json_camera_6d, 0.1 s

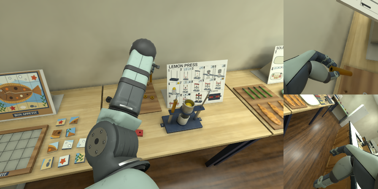R 448 340 185, 0 69 72, 100 0 0, 81, tips 13 -8 103, 20 86 105, 5 88 106, -9 34 55. L 67 -159 885, 0 68 73, -39 67 -63, 11, tips 13 -26 105, 20 -49 105, 5 -50 106, -8 -35 48. Base. Head 65 46. Camera 1552, 0 -69 -73
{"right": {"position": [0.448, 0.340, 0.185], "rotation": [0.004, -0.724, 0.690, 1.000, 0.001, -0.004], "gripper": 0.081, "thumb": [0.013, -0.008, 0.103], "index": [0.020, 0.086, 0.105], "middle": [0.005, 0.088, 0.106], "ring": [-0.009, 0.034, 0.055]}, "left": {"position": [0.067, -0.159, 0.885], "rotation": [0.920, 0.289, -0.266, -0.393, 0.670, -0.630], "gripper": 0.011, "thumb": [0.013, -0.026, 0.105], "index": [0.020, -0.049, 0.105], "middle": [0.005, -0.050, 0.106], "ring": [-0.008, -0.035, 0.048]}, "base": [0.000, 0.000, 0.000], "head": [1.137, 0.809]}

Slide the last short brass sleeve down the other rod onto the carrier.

{"right": {"position": [0.449, 0.341, 0.185], "rotation": [0.003, -0.725, 0.689, 1.000, 0.001, -0.004], "gripper": 0.081, "thumb": [0.013, -0.008, 0.103], "index": [0.020, 0.088, 0.106], "middle": [0.005, 0.088, 0.105], "ring": [-0.009, 0.033, 0.055]}, "left": {"position": [0.080, -0.158, 0.832], "rotation": [0.902, 0.318, -0.293, -0.433, 0.656, -0.618], "gripper": 0.000, "thumb": [0.014, -0.034, 0.103], "index": [0.020, -0.046, 0.104], "middle": [0.005, -0.045, 0.103], "ring": [-0.008, -0.036, 0.047]}, "base": [0.000, 0.000, 0.000], "head": [1.137, 0.809]}
